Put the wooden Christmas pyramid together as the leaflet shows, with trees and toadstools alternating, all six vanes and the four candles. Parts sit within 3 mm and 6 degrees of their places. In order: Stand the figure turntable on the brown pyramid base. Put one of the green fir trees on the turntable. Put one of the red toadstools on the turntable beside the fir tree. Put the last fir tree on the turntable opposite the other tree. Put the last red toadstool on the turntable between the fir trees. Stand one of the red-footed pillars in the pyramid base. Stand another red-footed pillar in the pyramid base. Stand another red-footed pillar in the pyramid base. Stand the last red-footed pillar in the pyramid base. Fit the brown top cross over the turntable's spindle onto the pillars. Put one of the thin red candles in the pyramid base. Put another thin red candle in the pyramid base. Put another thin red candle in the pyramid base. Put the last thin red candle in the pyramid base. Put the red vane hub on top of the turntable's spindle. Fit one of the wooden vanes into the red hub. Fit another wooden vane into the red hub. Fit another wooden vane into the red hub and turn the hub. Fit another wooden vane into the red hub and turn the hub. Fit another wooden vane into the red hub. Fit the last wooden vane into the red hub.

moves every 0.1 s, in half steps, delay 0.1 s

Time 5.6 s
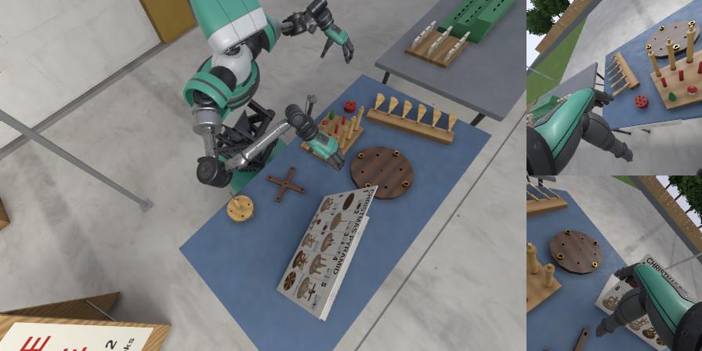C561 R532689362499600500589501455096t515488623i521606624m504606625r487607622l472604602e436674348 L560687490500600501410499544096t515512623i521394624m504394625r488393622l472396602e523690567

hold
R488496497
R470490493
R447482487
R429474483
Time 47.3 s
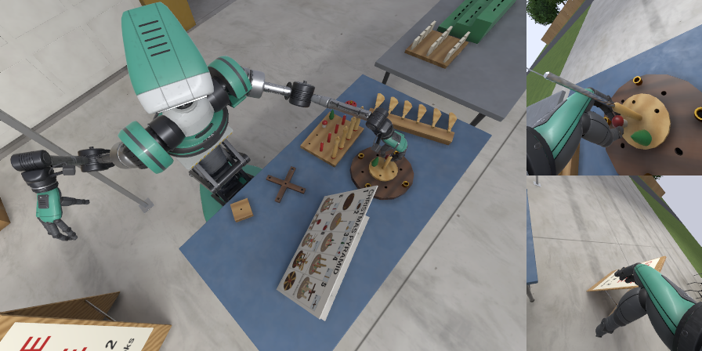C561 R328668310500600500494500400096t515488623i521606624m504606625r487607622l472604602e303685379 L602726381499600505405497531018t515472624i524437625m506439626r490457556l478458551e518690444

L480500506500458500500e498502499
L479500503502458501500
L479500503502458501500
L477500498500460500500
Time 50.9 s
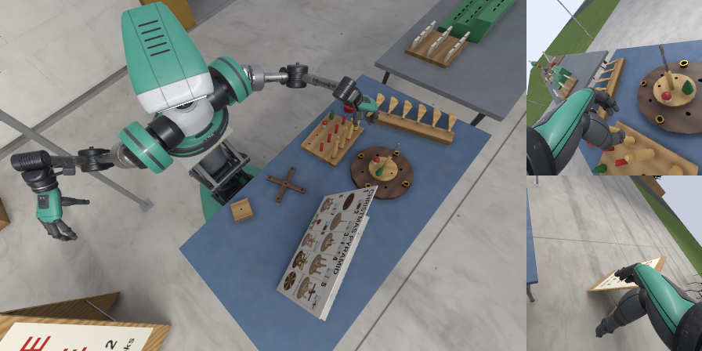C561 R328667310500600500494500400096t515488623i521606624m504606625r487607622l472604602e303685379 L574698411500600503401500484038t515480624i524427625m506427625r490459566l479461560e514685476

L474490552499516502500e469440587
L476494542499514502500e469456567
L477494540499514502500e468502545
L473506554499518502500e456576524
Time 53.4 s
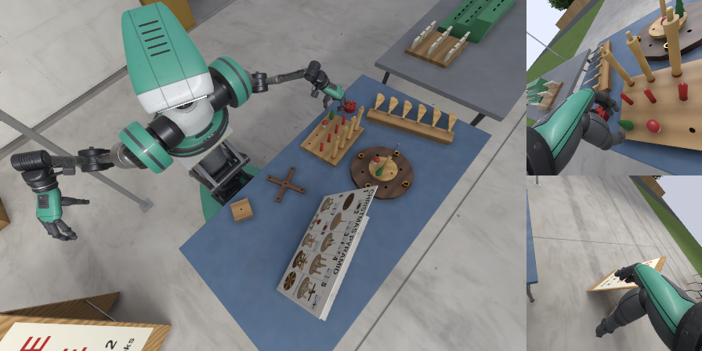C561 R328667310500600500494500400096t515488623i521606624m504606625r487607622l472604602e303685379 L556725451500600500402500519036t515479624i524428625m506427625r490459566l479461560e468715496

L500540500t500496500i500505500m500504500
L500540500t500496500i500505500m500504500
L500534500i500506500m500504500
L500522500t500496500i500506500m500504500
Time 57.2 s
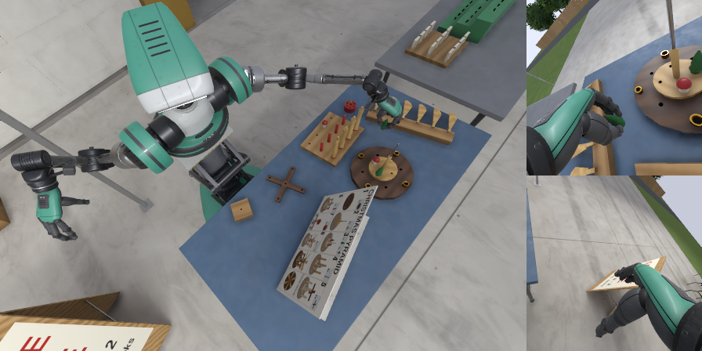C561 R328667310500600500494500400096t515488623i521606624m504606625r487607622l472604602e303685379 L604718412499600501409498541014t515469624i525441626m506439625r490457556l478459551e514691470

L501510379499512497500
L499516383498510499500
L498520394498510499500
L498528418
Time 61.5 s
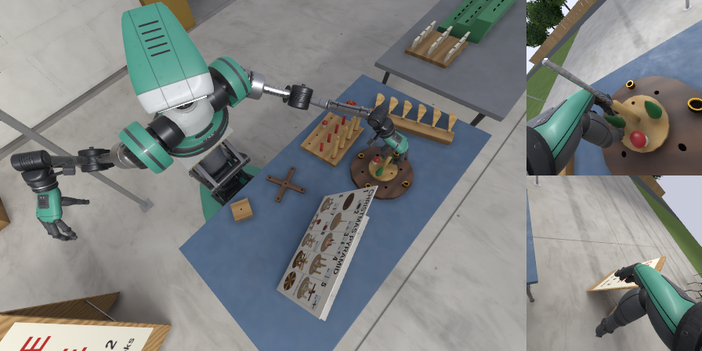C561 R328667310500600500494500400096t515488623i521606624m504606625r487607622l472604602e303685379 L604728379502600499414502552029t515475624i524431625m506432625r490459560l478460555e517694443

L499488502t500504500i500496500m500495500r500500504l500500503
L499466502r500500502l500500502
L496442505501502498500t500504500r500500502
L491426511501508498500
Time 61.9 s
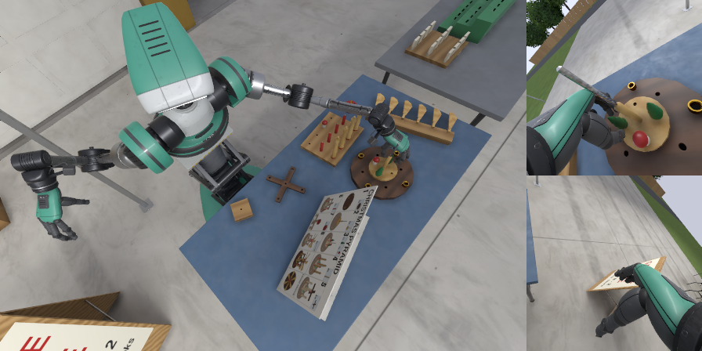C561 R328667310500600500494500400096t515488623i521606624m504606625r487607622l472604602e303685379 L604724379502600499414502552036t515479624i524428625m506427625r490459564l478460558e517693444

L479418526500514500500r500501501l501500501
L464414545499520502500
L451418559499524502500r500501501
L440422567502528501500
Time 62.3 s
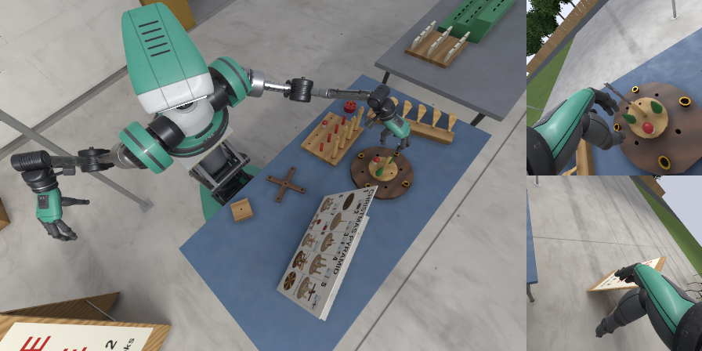C561 R328668310500600500494500400096t515488623i521606624m504606625r487607622l472604602e303685379 L597706387502600499422503562038t515480624i524427625m506427625r490460566l479461559e518690453

L431432568501530503500
L421444567501532503500
L413460565501534503500
L407476567503534503500
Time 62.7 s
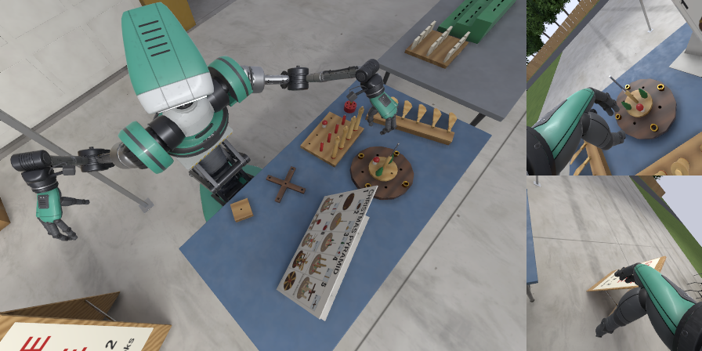C561 R328668310500600500494500400096t515488623i521606624m504606625r487607622l472604602e303685379 L584695398502600499434502575038t515480624i524427625m506427625r490460566l479461559e516689465

L406494569503534503500
L411514574503534503500
L418530577500534504500
L427542581500534504500
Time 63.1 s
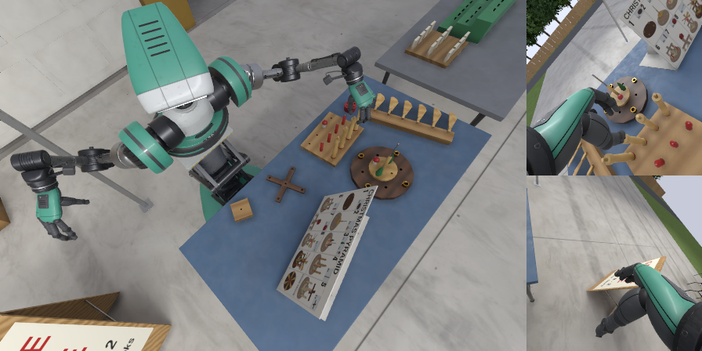C561 R328668310500600500494500400096t515488623i521606624m504606625r487607622l472604602e303685379 L567695412502600500453501588038t515480624i524427625m506427625r490460566l479461559e508690483

L434552582503532503500
L438562582504532502500
L443572577503530503500
L448582571503528503500e426540527
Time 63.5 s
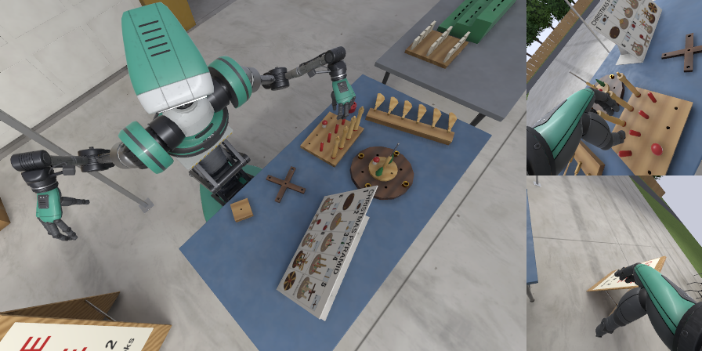C561 R328667310500600500494500400096t515488623i521606624m504606625r487607622l472604602e303685379 L552707430501600499476501597038t515480624i524427625m506427625r490460566l479461559e491708488

L460586554503526503500e431526530
L474586537502522501500
L486570520502514501500
L494542508502508501500
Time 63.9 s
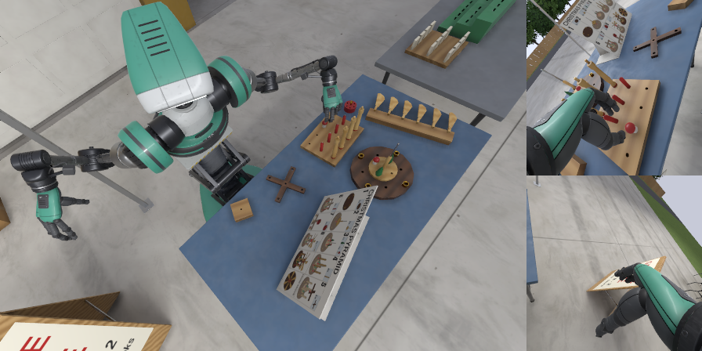C561 R328667310500600500494500400096t515488623i521606624m504606625r487607622l472604602e303685379 L546722438500600500490500599038t515480624i524427625m506427625r490460566l479461559e481712492

L498516504
hold
L499502502
hold
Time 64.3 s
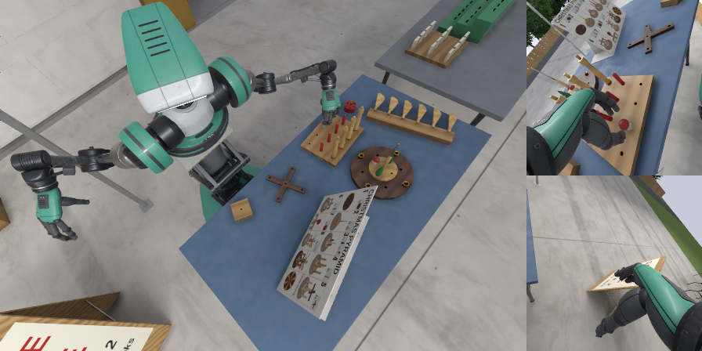C561 R328667310500600500494500400096t515488623i521606624m504606625r487607622l472604602e303685379 L545726439500600501492499600038t515480624i524427625m506427625r490460566l479461559e479713492

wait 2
L500514500499500502500t500495500i500505500m500505500
L502528501
L502536501t500495500i500505500m500505500
L502532501t500496500i500505500m500505500
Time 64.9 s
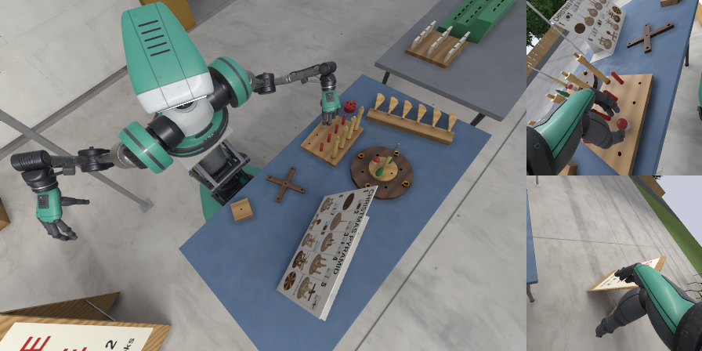C561 R328668310500600500494500400096t515488623i521606624m504606625r487607622l472604602e303685379 L545728439499600500492500600030t515476624i524431625m506431625r490460566l479461559e478714492

L500520500t500496500i500505500m500505500
Lt500496500i500505500m500505500
Lt500495500i500505500m500505500
L500500500t500499500i499500500m500501500
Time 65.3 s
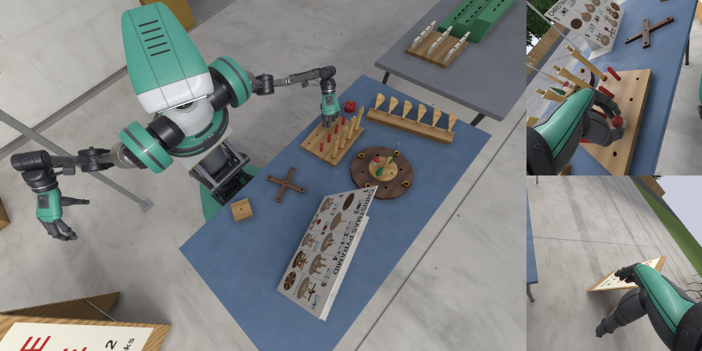C561 R328667310500600500494500400096t515488623i521606624m504606625r487607622l472604602e303685379 L546733439499600500492500600021t515472625i524436625m506436625r490460566l479461559e476715491

Lt500494498i499502499m500502498r500500499
Lt501490497i499504499m500504498r500500497l500500497
Lt501488497i499505499m500505498
Li499505498r500500497
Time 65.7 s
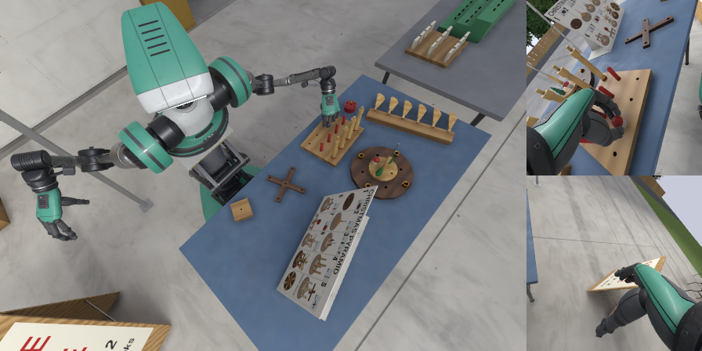C561 R328668310500600500494500400096t515488623i521606624m504606625r487607622l472604602e303685379 L546733439499600500492500600019t515471624i524437625m506437625r490460565l479461559e476715491

Li499506498m500506498r500500497l501499498
Ll501499498
Lt500489497r500500497l501499498
L500492500l500500498
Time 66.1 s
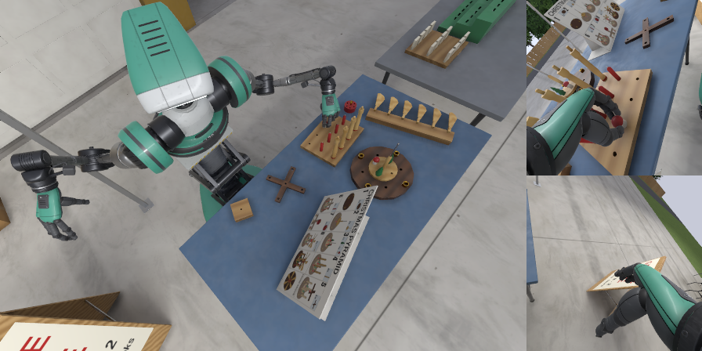C561 R328668310500600500494500400096t515488623i521606624m504606625r487607622l472604602e303685379 L546733439499600500492500600018t516471624i524437625m507437625r490460561l479460555e476715491

L500480500r500499497l500500498
L496462489
L489448471r500499498l500499498
L480444447
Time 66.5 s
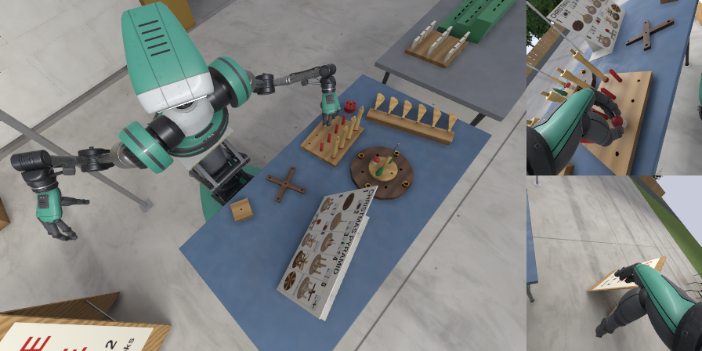C561 R328667310500600500494500400096t515488623i521606624m504606625r487607622l472604602e303685379 L545729438499600500492500600018t515471624i524437625m507437625r490459558l479460553e478714492

L473448426
L467456410499506502500r500499499
L460460405499516502500
L458464404497526501500
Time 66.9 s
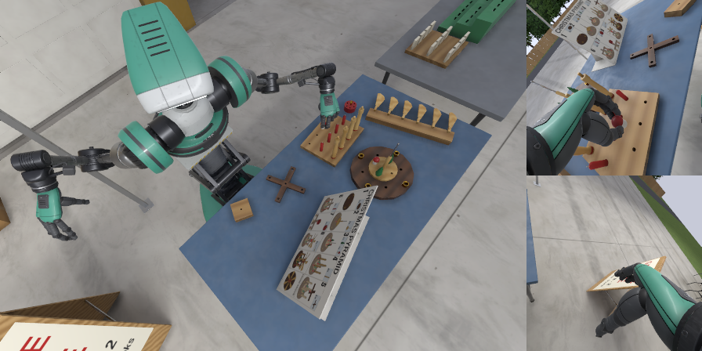C561 R328668310500600500494500400096t515488623i521606624m504606625r487607622l472604602e303685379 L540718422499600501495499600018t515471624i524437625m507437625r490458556l478459551e487711489

L458468404498534499500
L469474400498536499500t501489497r499499499
L486480397498536499500
L506488395497528501500e571466436
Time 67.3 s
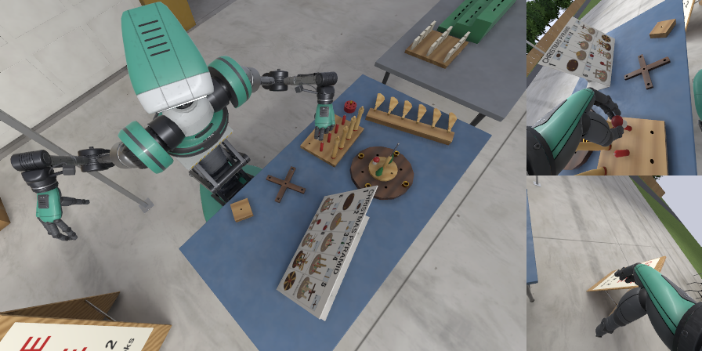C561 R328667310500600500494500400096t515488623i521606624m504606625r487607622l472604602e303685379 L533712402499600501517499598018t515471624i524438625m507437625r490458556l478459551e500703483

L521494393497520501500e561482416
L528496392496512500500e548498401
L531496393496506498500
L529500403
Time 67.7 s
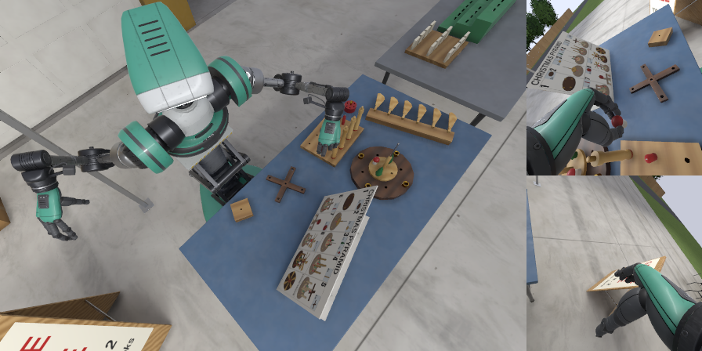C561 R328667310500600500494500400096t515488623i521606624m504606625r487607622l472604602e303685379 L536711384499600501529499596018t515471624i524437625m507437625r489457556l478459551e509700469

L524500419
L516500446
L508500473
L503500493
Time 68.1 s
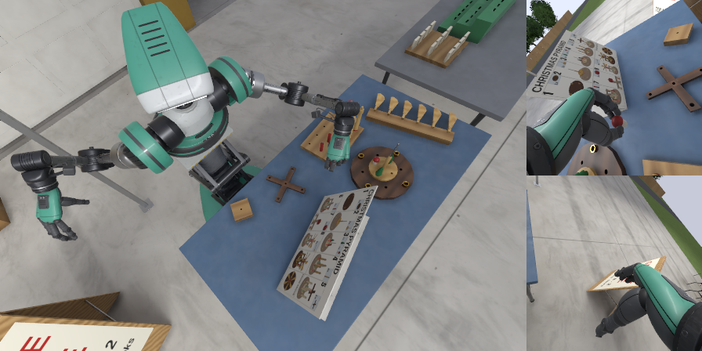C561 R328668310500600500494500400096t515488623i521606624m504606625r487607622l472604602e303685379 L541711368499600501530500595018t515471624i524437625m507437625r489457556l478459551e514700453

hold
hold
hold
hold
B501502500
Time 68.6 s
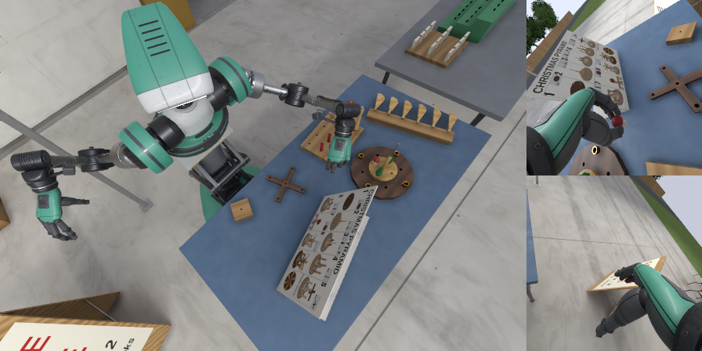C561 R328668310500600500494500400096t515488623i521606624m504606625r487607622l472604602e303685379 L541711367499600500530500595018t515471624i524437625m507437625r489457556l478459551e514700453

B503510500
B507522499
B510534499
B513544499
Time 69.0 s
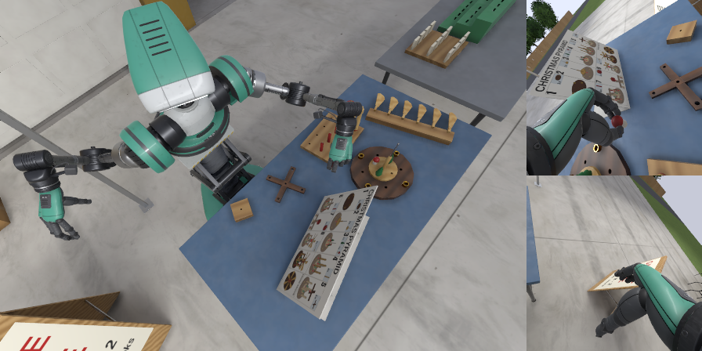C561 R332668312501600501494501400096t515488623i521606624m504606625r487607622l472604602e310685383 L545710369500600500530500595018t515471624i524437625m507437625r489457556l478459551e521700456

B516554499
B519561499
B520565499
B520567499
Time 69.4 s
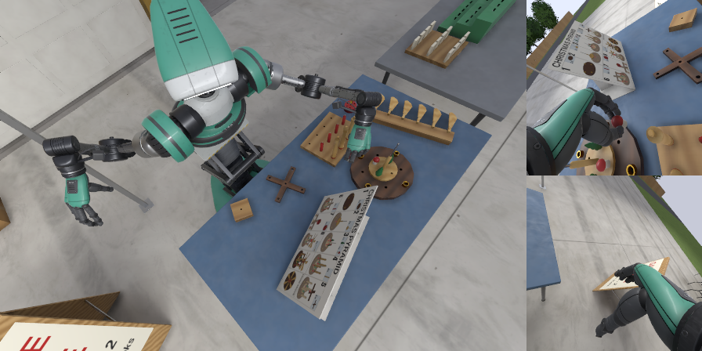C561 R349668322501600500494500400096t515488623i521606624m504606625r487607622l472604602e325685391 L563711378500600500530500595018t515471624i524437625m507437625r489457556l478459551e536700464

B520568498
B520565498
B519560498
B516553499
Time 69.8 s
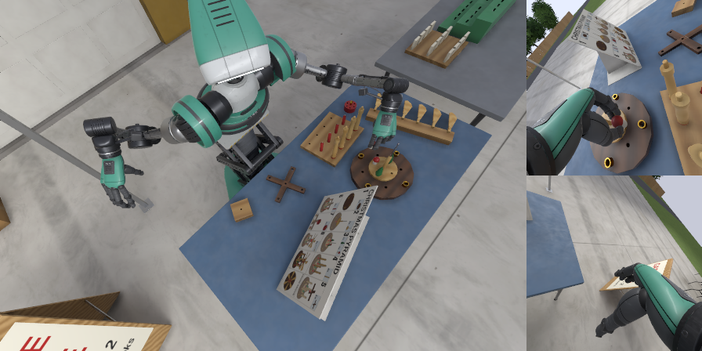C561 R374667336500600500494500400096t515488623i521606624m504606625r487607622l472604602e349685405 L588711391499600500531500595018t515471624i524437625m507437625r489457556l478459551e561700477

B513545499
B510534500
B507522500
B503510500
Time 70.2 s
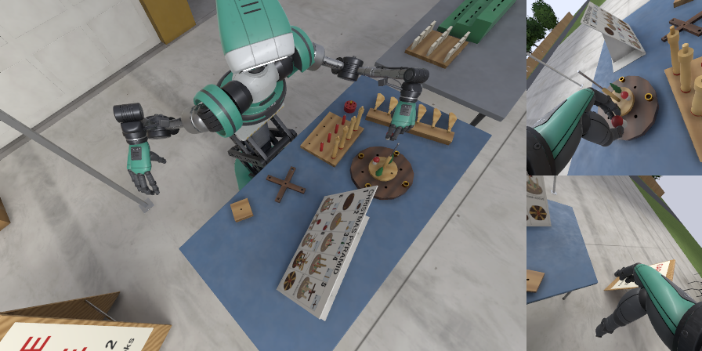C561 R393667346500600500493500400096t515488623i521606624m504606625r487607622l472604602e368685415 L606711400499600500531501595018t515471624i524437625m507437625r489457556l478459551e580700486

hold
hold
hold
hold
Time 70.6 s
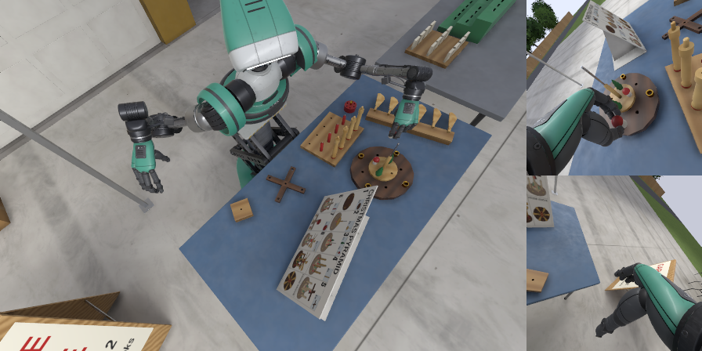C561 R393668346500600500493500400096t515488623i521606624m504606625r487607622l472604602e369685415 L607711400500600500531500595018t515471624i524437625m507437625r489457556l478459551e580700486

hold
hold
hold
L504496478500504500500
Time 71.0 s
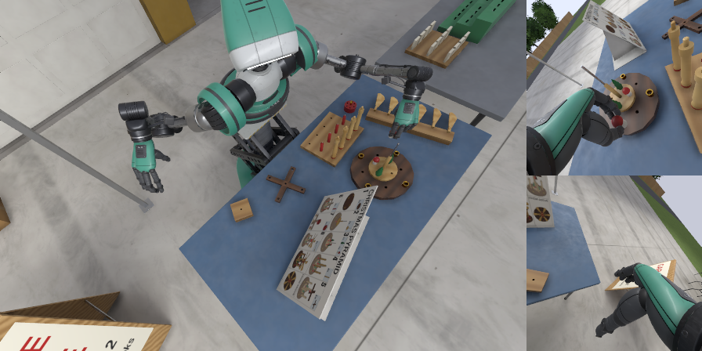C561 R393667346500600500493500400096t515488623i521606624m504606625r487607622l472604602e369685415 L607711400499600500531500595018t515471624i524437625m507437625r489457556l478459551e580700486

L513496453500506500500
L519496425500510500500
L519500410501514498500
L508504402499518497500
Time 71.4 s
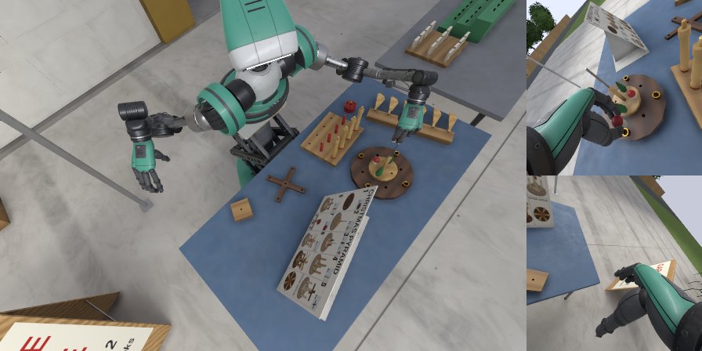C561 R393667346500600500493500400096t515488623i521606624m504606625r487607622l472604602e369685415 L610710390499600500536500593018t515471624i524437625m507437625r489457556l478459551e582696472

L496514403499516497500
L477528410498514499500
L466540421498512499500
L470546446498508499500
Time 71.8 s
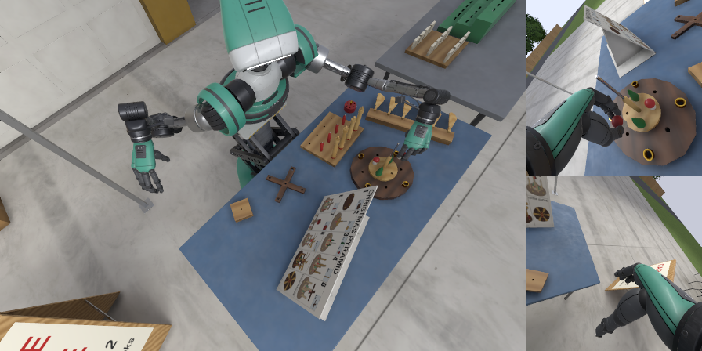C561 R393668346500600500493500400096t515488623i521606624m504606625r487607622l472604602e369685415 L609713373499600500545500589018t515471624i524437625m507437625r489457556l478459551e581693459

L481544469
L492530488
L496516494
L498506499
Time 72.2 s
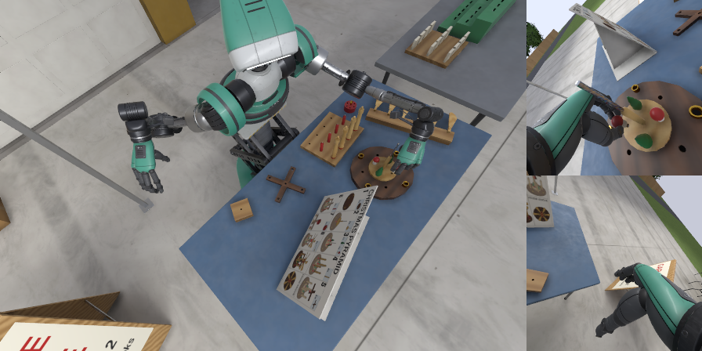C561 R393668346500600500493500400096t515488623i521606624m504606625r487607622l472604602e369685415 L604722365499600500548500588018t515471624i524437625m507437625r489457556l478459551e578694453

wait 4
L500500500
hold
L502500501
hold
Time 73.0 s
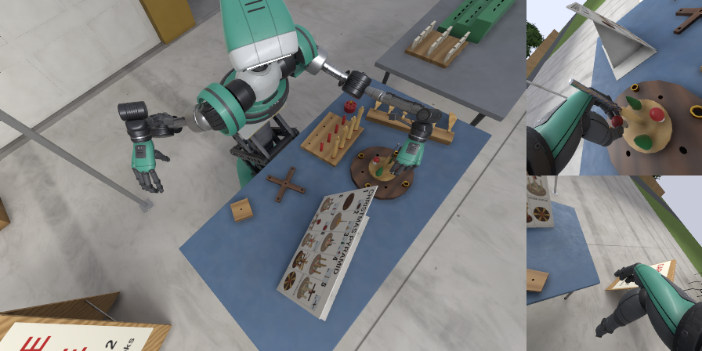C561 R393668346500600500493500400096t515488623i521606624m504606625r487607622l472604602e369685415 L604723365500600500548501588018t515471624i524437625m507437625r489457556l478459551e577695454

hold
hold
L501502503498500499500
L502506505496500498500
L502510505495500497500
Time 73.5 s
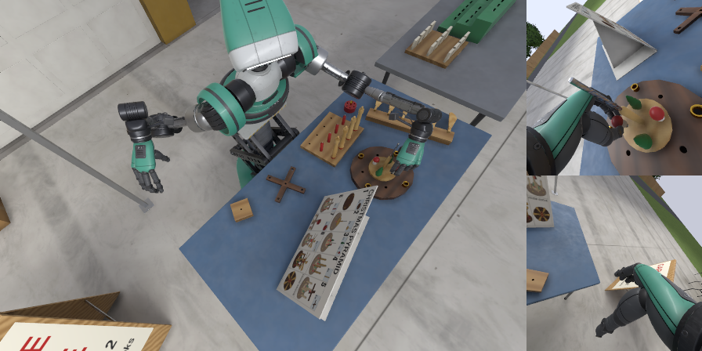C561 R393668346500600500493500400096t515488623i521606624m504606625r487607622l472604602e369685415 L604723366500600499548501588018t515471624i524437625m507437625r489457556l478459551e578695454

L501510503
L500508500
L500508500499500502500
L498510499
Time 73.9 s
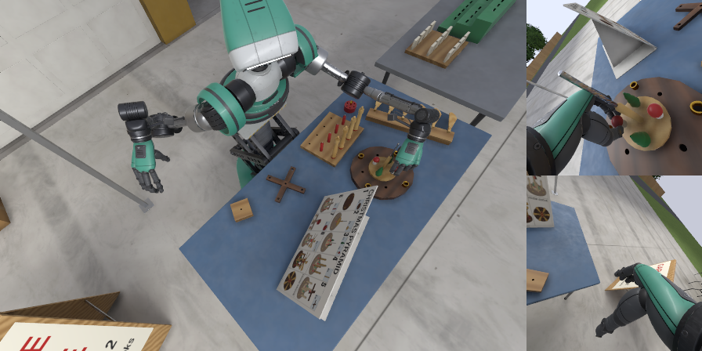C561 R393667346500600500493500400096t515488623i521606624m504606625r487607622l472604602e369685415 L605725366501600497548502588018t515471624i524437625m507437625r489457556l478459551e577697456

L500510500m499507497r500499500
hold
L500502500
hold
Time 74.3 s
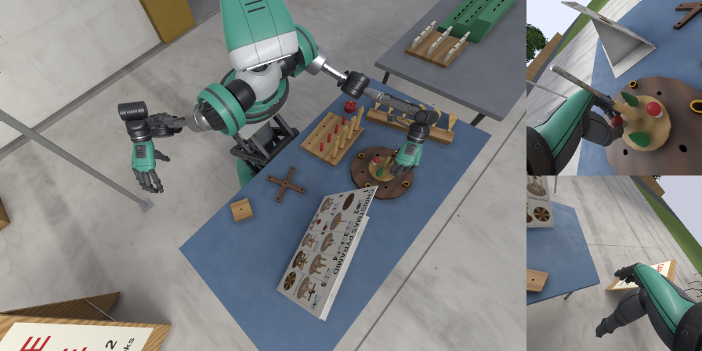C561 R393667346500600500493500400096t515488623i521606624m504606625r487607622l472604602e369685415 L605726366500600497548503588018t515471624i524438625m506437625r490457556l478459551e577697456

hold
Lt500490497i500505499m500505498
L500500500500502500500t500495499i500502499m500503499
Lt500501500i499500500m500499500
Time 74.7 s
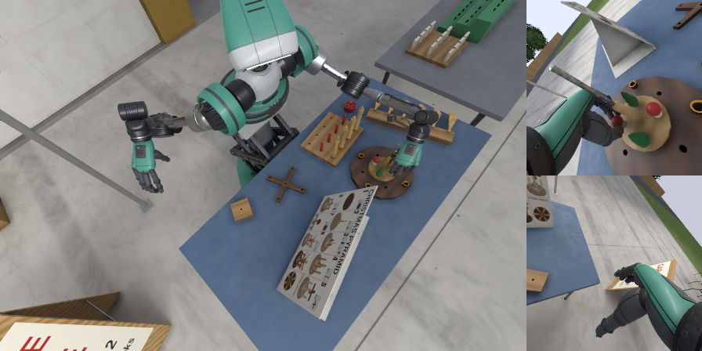C561 R393668346500600500493500400096t515488623i521606624m504606625r487607622l472604602e369685415 L605726366500600497548503588018t515471624i524438625m506437625r490457556l478459551e577697456

L500500500500502500500i499499500
Lt500501500i500498500m500498500
Lt500502500i500498500m500498500
Lt500503500i500496500m500497500
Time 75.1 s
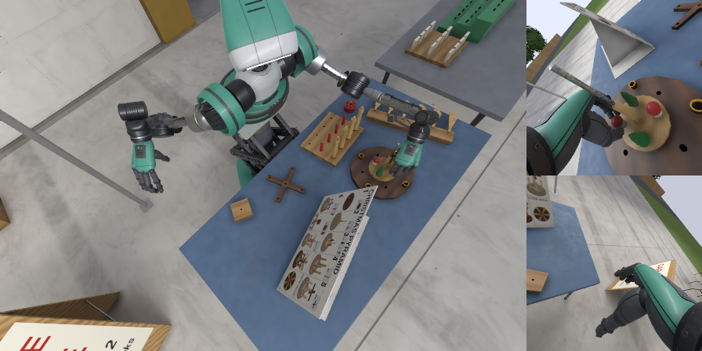C561 R393668346500600500493500400096t515488623i521606624m504606625r487607622l472604602e369685415 L605727366500600497549503587022t515473624i524436625m506435625r490457556l478459551e577697455

Lt500506500i500493500m500494500r500500503l500501503
Lt500504500r500502506
Lr500501503l501503504
Lr500502505l501501504
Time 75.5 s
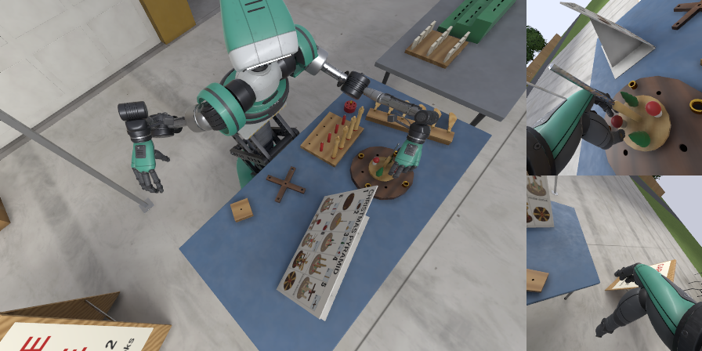C561 R393668346500600500493500400096t515488623i521606624m504606625r487607622l472604602e369685415 L605727366500600497549503587034t515478624i524429625m506429625r490458560l478460555e577697455

L500486500t500501500i500499500m501499500r500501505l501500504
L500464500
L499434502l500500502
L498406504m500499500
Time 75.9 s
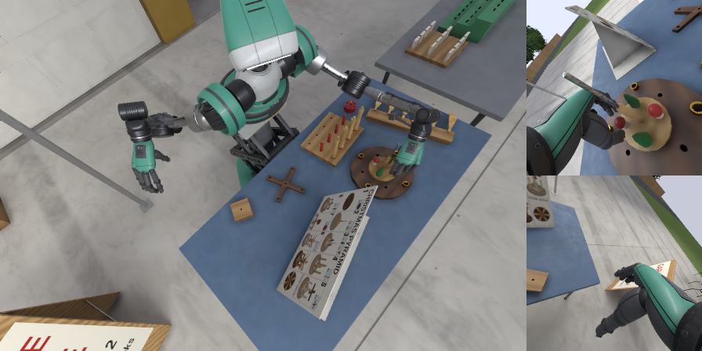C561 R393668346500600500493500400096t515488623i521606624m504606625r487607622l472604602e369685415 L605720366500600496549503587035t515479624i524428625m507428625r490459565l479461559e578695455

L495388506
L489382510
L480388519502500501500
L468394531502498501500
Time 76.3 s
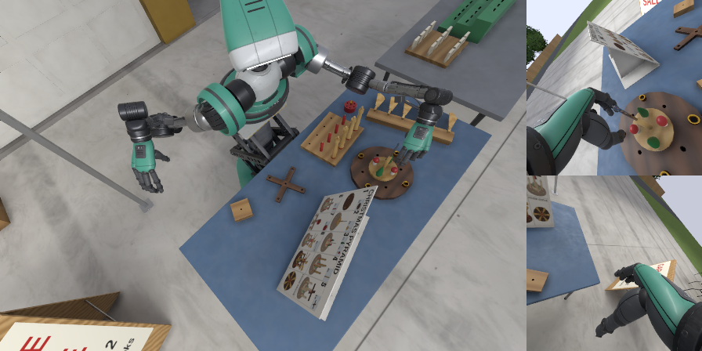C561 R393668346500600500493500400096t515488623i521606624m504606625r487607622l472604602e369685415 L603701367500600496549503587036t515479624i524428625m507427625r490459565l478461559e580689453

L453410549502496501500
L436430563
L425454573504498502500e515510558
L415474575505498503500e518510572
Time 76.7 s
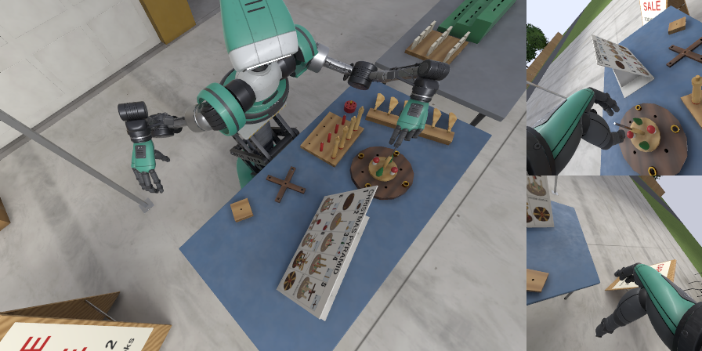C561 R393668346500600500493500400096t515488623i521606624m504606625r487607622l472604602e369685415 L591683379501600497547502588036t515479624i524428625m507427625r490459565l478461559e583687460

L413494579505496503500e516508584
L411516578e509516590
L414530577504498502500e500522590
L415544575503498503500
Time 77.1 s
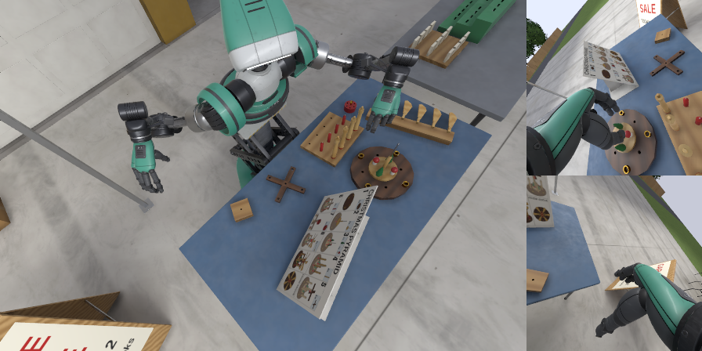C561 R393668346500600500493500400096t515488623i521606624m504606625r487607622l472604602e369685415 L576683393501600499545500589036t515479624i524428625m507427625r490459565l478461559e585689473

L426554565503498503500
L442562550503498503500
L463554533
L481534518
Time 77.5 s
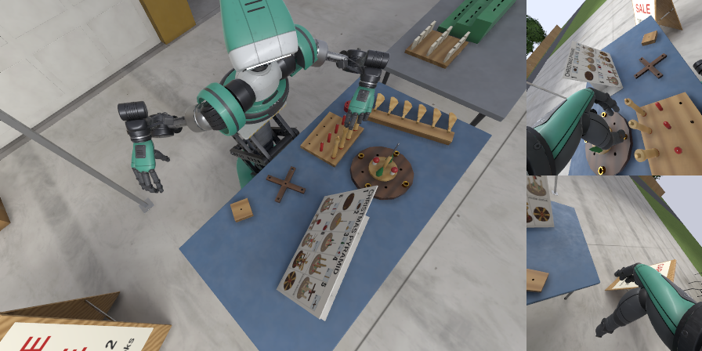C561 R393667346500600500493500400096t515488623i521606624m504606625r487607622l472604602e369685415 L562694405500600500544500590036t515479624i524428625m507427625r490459565l478461559e583695489

L493514506
hold
hold
hold
hold
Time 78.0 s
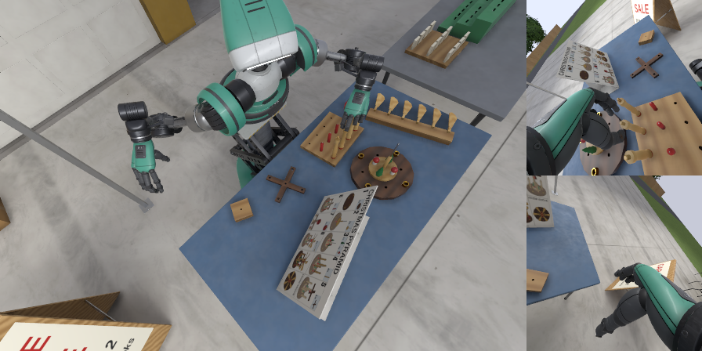C561 R393667346500600500493500400096t515488623i521606624m504606625r487607622l472604602e369685415 L561697406500600501544500590036t515479624i524428625m507427625r490459565l478461559e581696494

hold
L500512500t500495500i500505500m500505500
L501526498
L501534498502498501500t500495500i500505500m500505500
L500534500t500496500i500505500m500505500
L500534500t500496500i500505500m500505500
